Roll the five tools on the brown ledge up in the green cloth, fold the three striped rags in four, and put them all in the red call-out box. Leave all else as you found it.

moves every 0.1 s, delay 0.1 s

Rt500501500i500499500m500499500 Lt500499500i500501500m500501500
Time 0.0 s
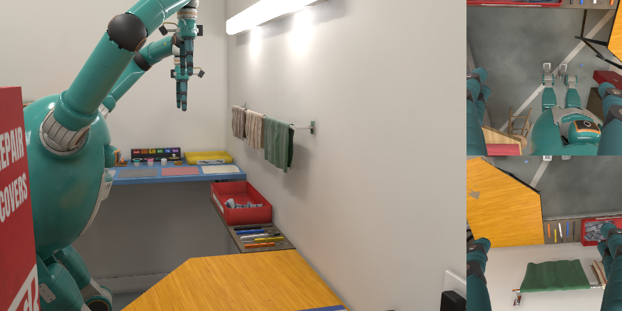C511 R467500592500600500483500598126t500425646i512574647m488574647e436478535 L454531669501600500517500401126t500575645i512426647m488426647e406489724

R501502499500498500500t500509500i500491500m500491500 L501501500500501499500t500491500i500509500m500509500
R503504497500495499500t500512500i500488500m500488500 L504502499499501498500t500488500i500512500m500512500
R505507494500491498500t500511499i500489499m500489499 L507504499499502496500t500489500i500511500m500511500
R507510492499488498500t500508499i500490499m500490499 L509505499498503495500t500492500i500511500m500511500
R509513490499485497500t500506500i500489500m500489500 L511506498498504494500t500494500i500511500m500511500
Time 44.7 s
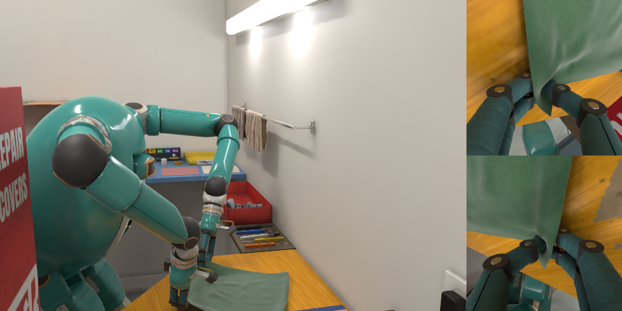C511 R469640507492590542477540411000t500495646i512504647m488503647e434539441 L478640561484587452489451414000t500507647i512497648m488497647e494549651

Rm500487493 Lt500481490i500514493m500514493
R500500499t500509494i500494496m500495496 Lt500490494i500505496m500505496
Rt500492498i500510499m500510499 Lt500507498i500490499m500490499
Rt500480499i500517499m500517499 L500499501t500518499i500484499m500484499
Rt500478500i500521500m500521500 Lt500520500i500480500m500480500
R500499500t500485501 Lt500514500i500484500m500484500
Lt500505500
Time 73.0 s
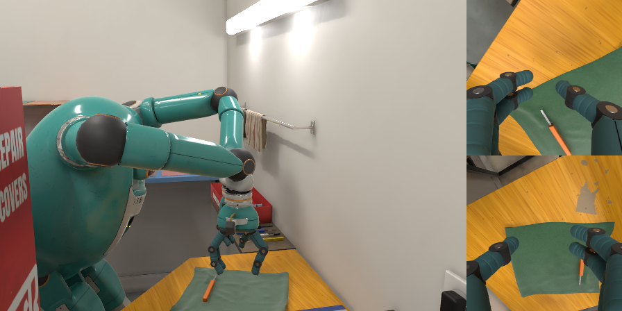C511 R503608486500600500402500518061t500461645i512539647m488538647e444531445 L503624569507600506575499434026t500522645i512479647m488479647e493524625

L513499531501511500500
L513501532500510501500
L513502533500511501500
L514502534500511501500
L514502535500511501500
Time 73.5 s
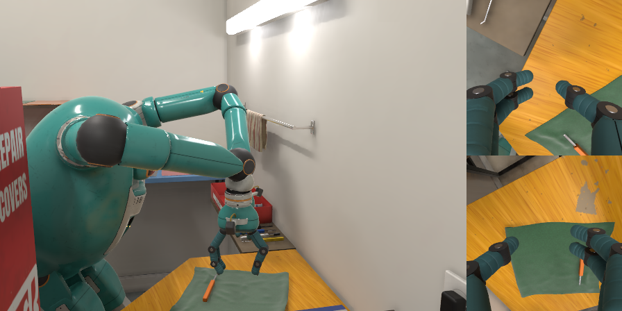C511 R503608486500600500402500518061t500461645i512539647m488538647e444531445 L511625587508600506559500419026t500522645i512479647m488479647e493522640

L514503535500511501500
L514504535499511501500
L514505534499511501500e494501527
L513506532500511501500
L513506528500511500500
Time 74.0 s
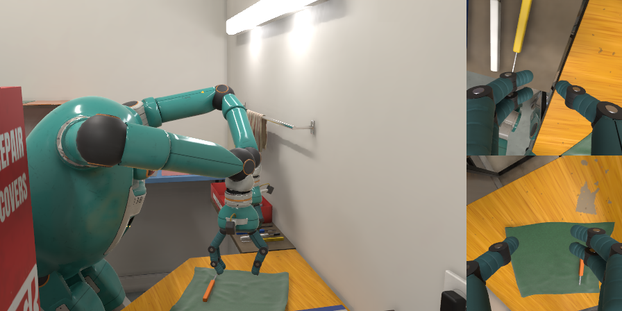C511 R503608486500600500402500518061t500461645i512539647m488538647e444531445 L518627606506600503541500409026t500522645i512479647m488479647e491524657

L512507526500511500500
L511508522499511501500
L510509518499510501500
L508511512500508501500
L506513507500505500500
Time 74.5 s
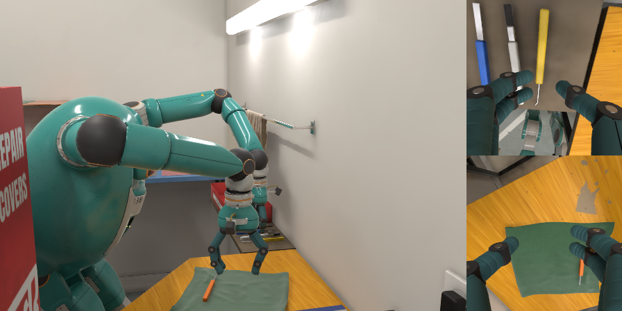C511 R503608486500600500402500518061t500461645i512539647m488538647e444531445 L524631618505600501522500403026t500522645i512479647m488479647e489527666

L504515504500503500500
L503514503
L501509501
hold
hold
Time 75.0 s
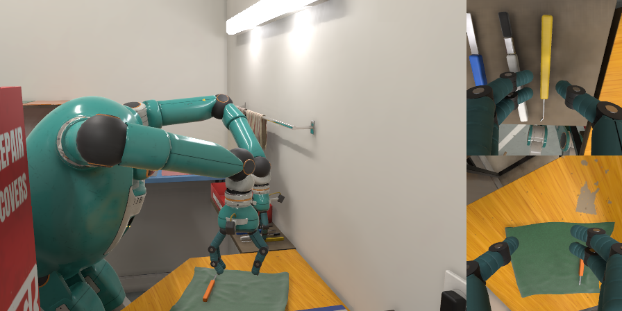C511 R503608486500600500402500518061t500461645i512539647m488538647e444531445 L526637620505600501518500402026t500522645i512479647m488479647e489532666

hold
L500502500
L500504500
L500505500
L500504500
L500504500
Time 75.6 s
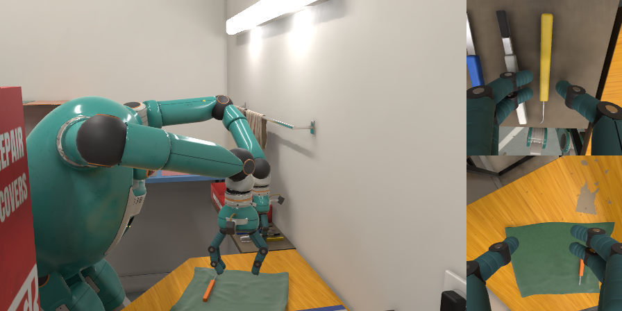C511 R503608486500600500402500518061t500461645i512539647m488538647e444531445 L526639620505600501518500402026t500522645i512479647m488479647e490533666

L500504500
L500504500
L500504500
L500504500
L500505500
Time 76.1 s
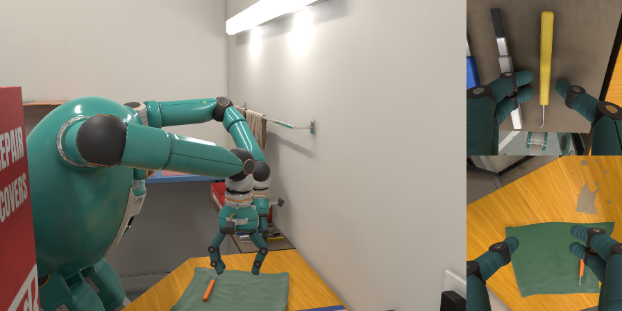C511 R503608486500600500402500518061t500461645i512539647m488538647e444531445 L526641620505600501519500402026t500522645i512479647m488479647e490535665

L500500500
hold
hold
hold
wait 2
Lt500496500i500506500m500505500
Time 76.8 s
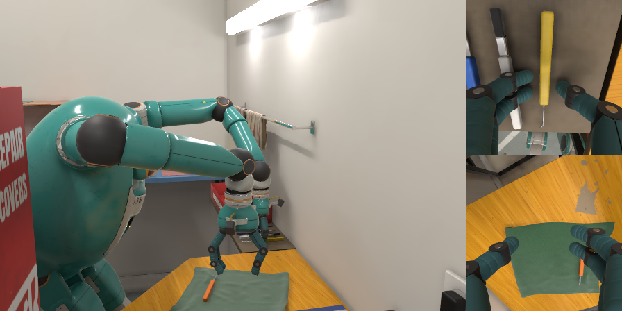C511 R503608486500600500402500518061t500461645i512539647m488538647e444531445 L526641620505600501518500402026t500522645i512479647m488479647e490535665

hold
Lt500496500i500506500m500505500
Lt500496500i500506499m500505500
Lt500496500i500506499m500505500
Lt500496500i500506500m500505500
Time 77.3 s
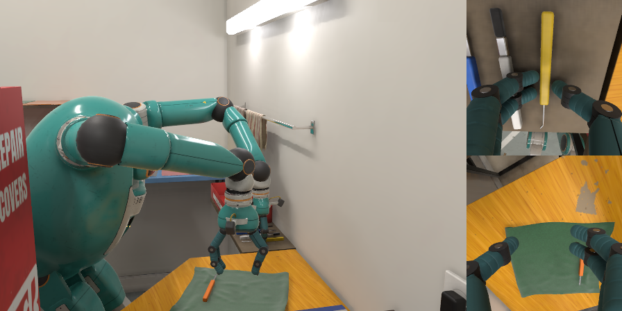C511 R503608486500600500402500518061t500461645i512539647m488538647e444531445 L526641620505600501518500402014t500517645i512487647m488485647e490535666

Lt500496500m500505500
Lt500501500i500499500m500505500
Lt500498499i500502499m500502499
Lt500494498i500506498m500504498
Lt500489496i500509497m500506497
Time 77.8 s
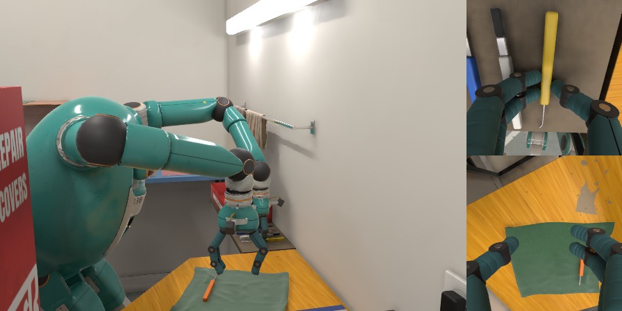C511 R503608486500600500402500518061t500461645i512539647m488538647e444531445 L526641620505600501518500402010t500516645i512489647m488489647e490535666

Lt500489495i500509496m500507497
Lt500489495
hold
Lt500490496
hold
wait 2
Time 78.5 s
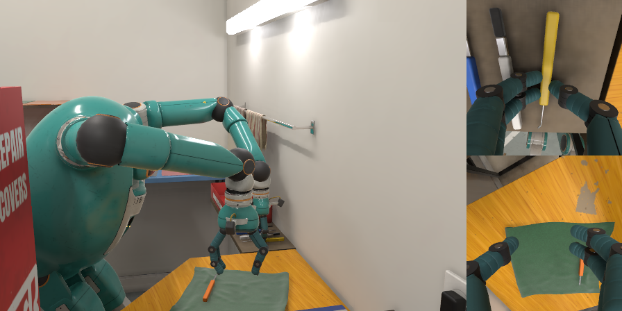C511 R503608486500600500402500518061t500461645i512539647m488538647e444531445 L526641620505600501518500402007t500514645i512490646m488489646e490535666

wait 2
L500495500
L500491500
L500489500
L498489500
L497489499
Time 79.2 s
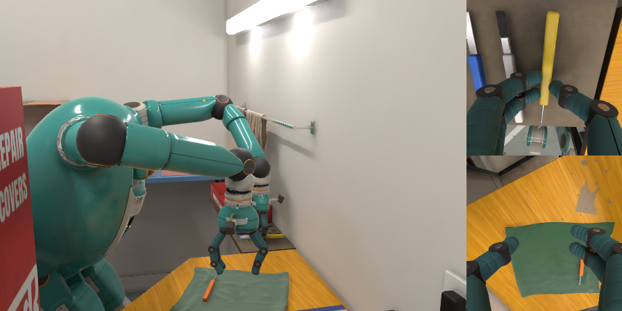C511 R503608486500600500402500518061t500461645i512539647m488538647e444531445 L526637620505600501519500402007t500514645i512490646m488489646e489533666

L496490499
L497494499
L499498500
hold
hold
L499498496500498500500
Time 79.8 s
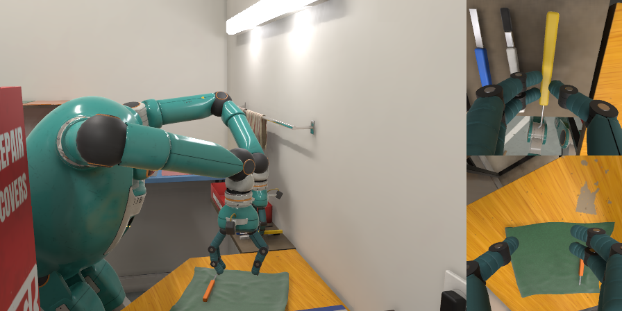C511 R503608486500600500402500518061t500461645i512539647m488538647e444531445 L524634619505600501518500402007t500514645i512490646m488489646e488530668

L497496491500496500500
L494494485500494500500
L492492481500493500500
L491490477500492500500
L491490475500490500500
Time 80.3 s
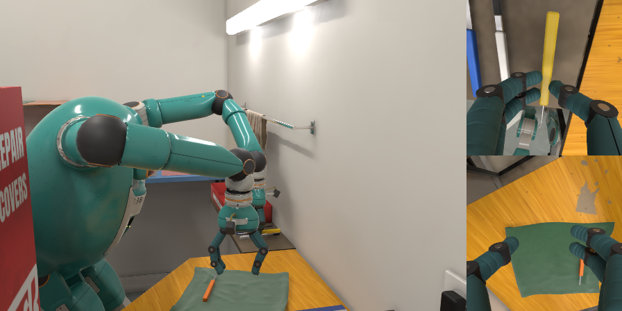C511 R503608486500600500402500518061t500461645i512539647m488538647e444531445 L522631612505600501528500404007t500514645i512490646m488489646e489529664

L490491474500490500500
L490492474500490500500e505493478
L490493474500490500500
L491493474500490500500
L491494474500490501500
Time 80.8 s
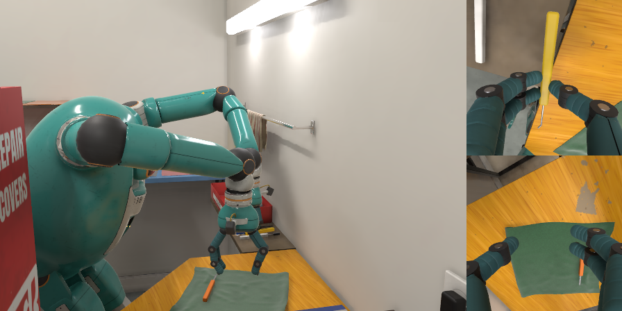C511 R503608486500600500402500518061t500461645i512539647m488538647e444531445 L516626598505600502546500411007t500514645i512490646m488489646e492525654

L491494473500490500500
L491495473500490500500
L490496474500490500500
L491497474500490500500
L491498473500490500500
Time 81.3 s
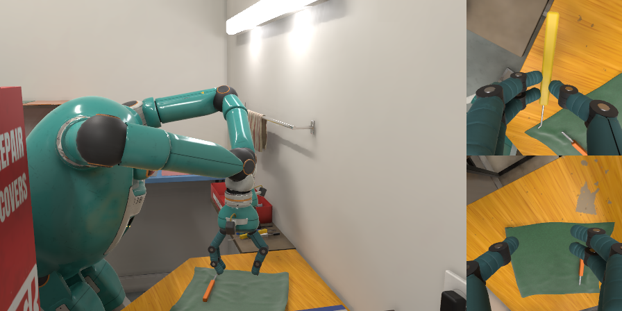C511 R503608486500600500402500518061t500461645i512539647m488538647e444531445 L511624584504600503562500422007t500514645i512490646m488489646e493524643

L491499473500490500500
L491500473500490500500e499499474
L491500471500490500500
L490501469500491500500
L489502467500491500500
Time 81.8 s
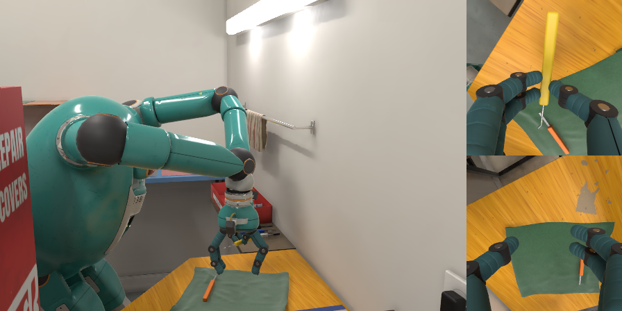C511 R503608486500600500402500518061t500461645i512539647m488538647e444531445 L506623568503600504576500435007t500514645i512490646m488489646e493524629

L490502465499490500500
L490503464499490500500
L489504464500491500500
L489504464500491499500
L490505465500490499500
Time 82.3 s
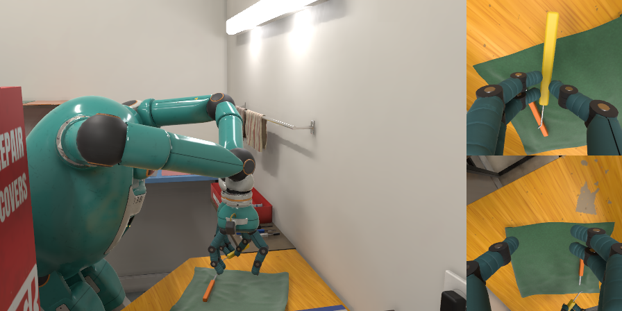C511 R503608486500600500402500518061t500461645i512539647m488538647e444531445 L501625551502600504585500448007t500514645i512490646m488489646e491529612

L490505467500490500500
L490506468500491500500
L492507471500491499500
L492508474499490500500
L494508478499490500500
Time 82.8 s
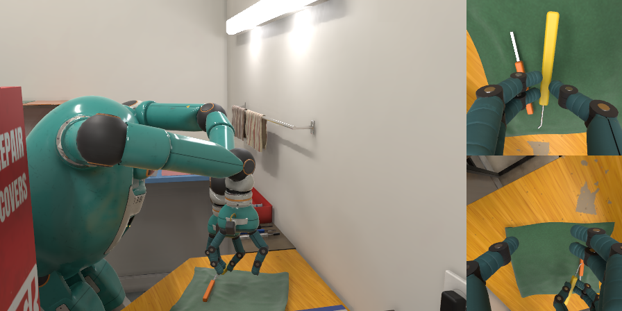C511 R503608486500600500402500518061t500461645i512539647m488538647e444531445 L495628532502600505594500466007t500514645i512490646m488489646e484536596

L495508482500491499500
L497509487500491499500
L498511491499491500500
L499515496499494500500
L500518499
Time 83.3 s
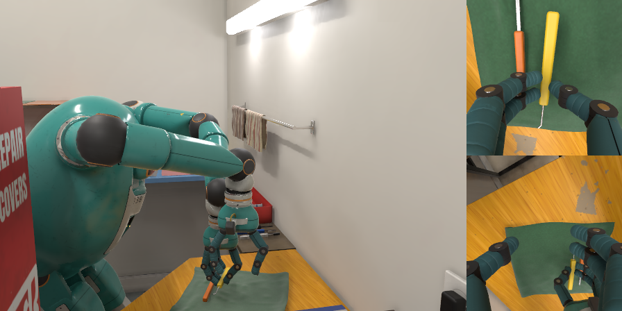C511 R503608486500600500402500518061t500461645i512539647m488538647e444531445 L493634524501600505599500483007t500514645i512490646m488489646e479543587

L499517500
L500514500
L500508500
hold
hold
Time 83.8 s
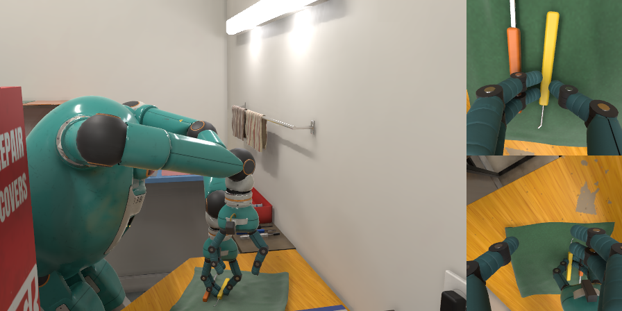C511 R503608486500600500402500518061t500461645i512539647m488538647e444531445 L493641524501600505599500484007t500514645i512490646m488489646e477549586

Lt500493498i500507498m500506498
Lt500497499i500502499m500502499
L500499500t500501500i500499500m500499500
Lt500502500i500498500m500498500
L500499500t500503500i500497500m500497500
Lt500503500i500496500m500496500
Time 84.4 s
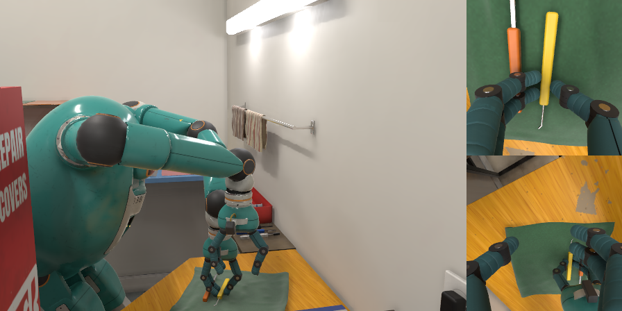C511 R503608486500600500402500518061t500461645i512539647m488538647e444531445 L493640524501600505599500484011t500516645i512488647m488488647e477549586

Li500495500m500496500
Lt500501500i500496500m500497500
L501499500501500500500t500502500i500495500m500496500
L501494500t500503500i500495500m500496500
L500488500t500503500m500496500
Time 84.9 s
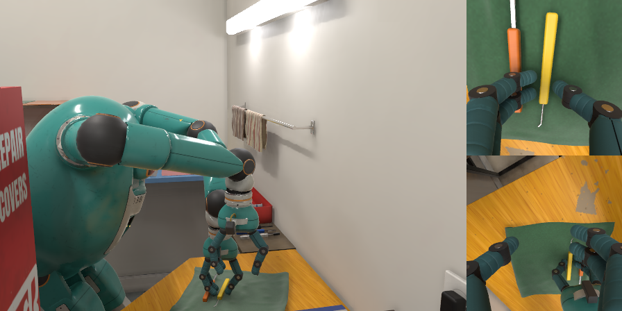C511 R503608486500600500402500518061t500461645i512539647m488538647e444531445 L493640524501600505599500484019t500519645i512483647m488483646e477549586

L501482502
L502479503m500499500
L503483506500504501500
L503489509500508501500
L505492513501509500500
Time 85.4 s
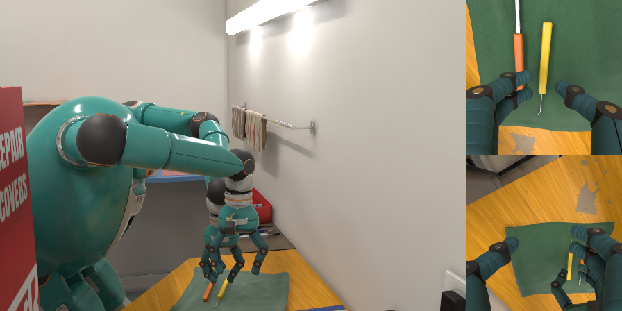C511 R503608486500600500402500518061t500461645i512539647m488538647e444531445 L494631526501600505598500481026t500522645i512479647m488479647e480542589

L506492517501510499500
L506493522501510500500
L507494526501510500500
L508495529501510500500e511484522
L509495532501510500500
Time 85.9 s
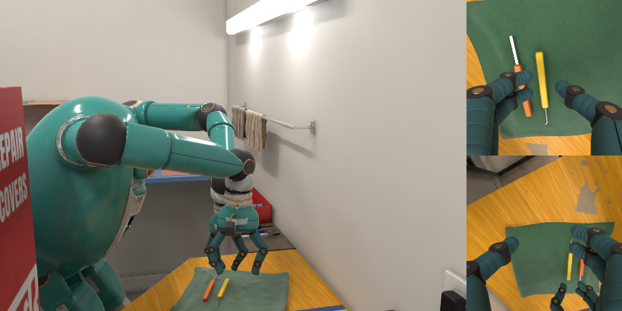C511 R503608486500600500402500518061t500461645i512539647m488538647e444531445 L497627536503600506593500463026t500522645i512479647m488479647e485535598

L509495534501510500500
L509496535501510500500
L509497536501510500500
L509497536501510500500
L508498536501510500500
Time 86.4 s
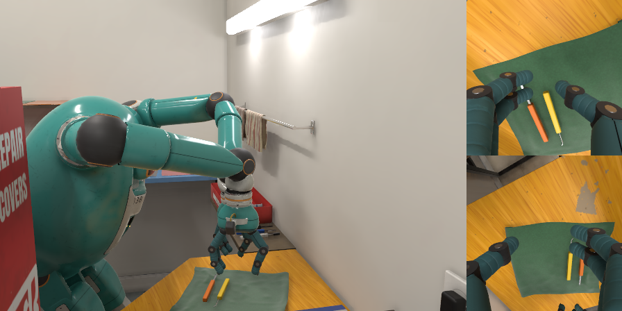C511 R503608486500600500402500518061t500461645i512539647m488538647e444531445 L502625555505600507584500446026t500522645i512479647m488479647e491528613

L508498536502510500500
L508499534502510500500
L508499533501509500500
L508500532500509500500
L508500531500508501500
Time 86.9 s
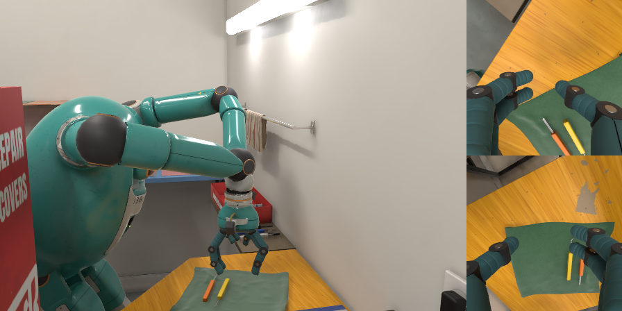C511 R503608486500600500402500518061t500461645i512539647m488538647e444531445 L506624574507599508573501431026t500522645i512479647m488479647e493524629

L508500532500507502500e499495528
L507501534499507502500
L507501535499508501500
L507502536499508501500
L508503535499507502500
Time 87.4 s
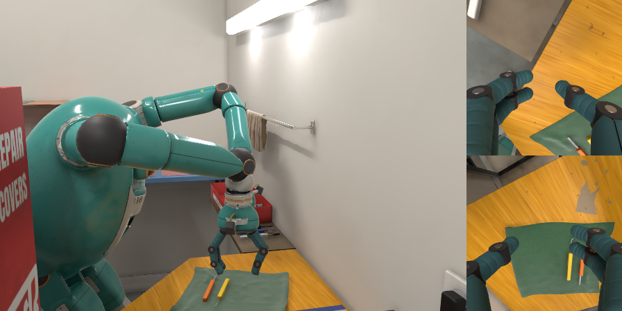C511 R503608486500600500402500518061t500461645i512539647m488538647e444531445 L510624592506600506562501421026t500522645i512479647m488479647e493522646

L508503535499507502500
L508503535499507502500
L507504534499507502500e492499525
L507505532500507501500e492501523
L508505529500508501500e492502522
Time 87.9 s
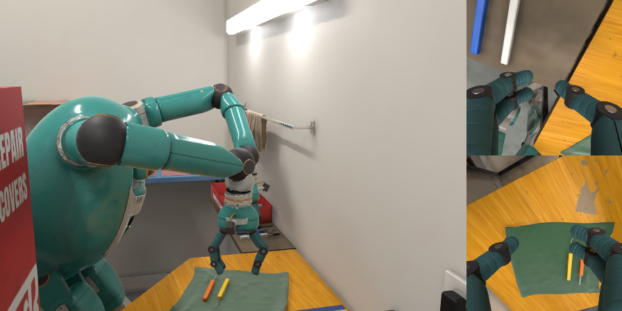C511 R503608486500600500402500518061t500461645i512539647m488538647e444531445 L515626611503600503550501414026t500522645i512479647m488479647e489522663

L508506527499508501500
L507507524499507502500
L507506520499507502500
L507508516499507501500
L506511511499505501500
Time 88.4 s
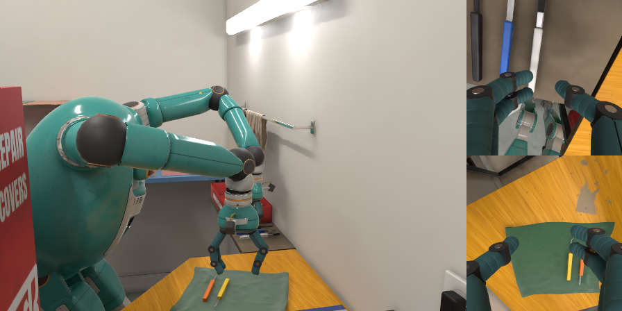C511 R503608486500600500402500518061t500461645i512539647m488538647e444531445 L519629625500600501537501407026t500522645i512479647m488479647e485525673

L505514506500503500500
L504515503
L502513502500500500500
L501508501
hold
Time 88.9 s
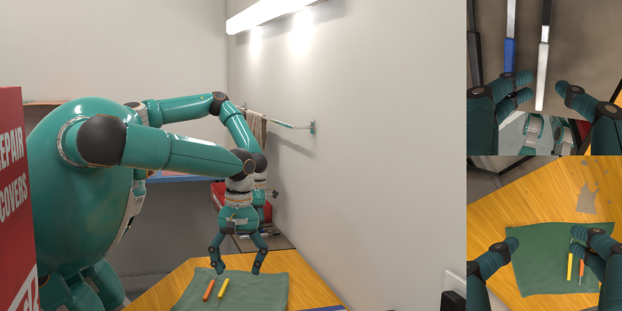C511 R503608486500600500402500518061t500461645i512539647m488538647e444531445 L521636628500600501532501405026t500522645i512479647m488479647e486531673

hold
hold
L500501501
L500502501
L500504501
L500504501
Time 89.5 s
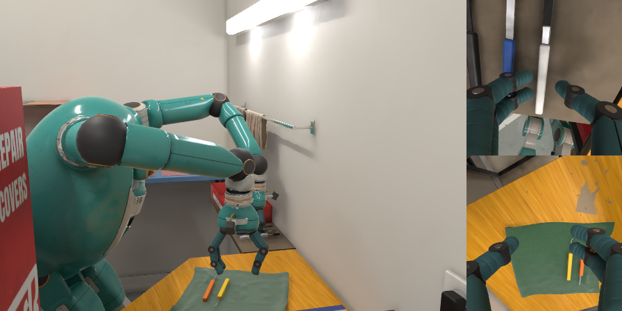C511 R503608486500600500402500518061t500461645i512539647m488538647e444531445 L521638629500600500532501405026t500522645i512479647m488479647e486531673

L500504501
L500504501
L500504500
L500504500
L500504500
